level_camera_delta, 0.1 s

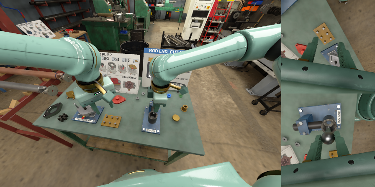R 72 369 259, 0 100 1, -3 1 -100, 29. L -145 314 213, 0 100 0, -82 0 -57, 44. Base. Camera 569, 0 73 68, 100 0 0

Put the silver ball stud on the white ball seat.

R500498499500500500487 L500499500 B500500500
